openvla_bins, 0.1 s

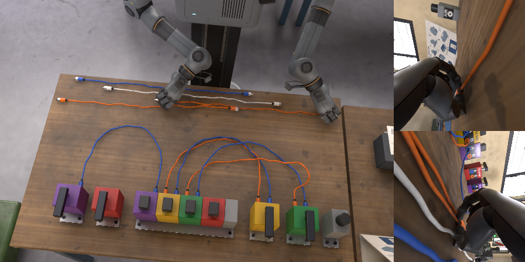R -135 -114 1407, -69 32 65, -23 76 -61, 3, tips 15 31 108, 25 56 110, 6 44 75, -13 40 66. L 508 -58 1397, 66 41 62, -10 -78 62, 2, tips 17 -32 108, 25 -58 109, 6 -44 75, -13 -40 66. Base. Camera 1234, 2 -43 -90

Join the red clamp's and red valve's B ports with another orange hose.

128 128 123 128 127 127 0 128 134 126 127 123 125 128 128 126 128 129 127 124 127 123 128 128 130 0 129 123 126 128 133 125 128 128 126 128 128 126 128 128 128
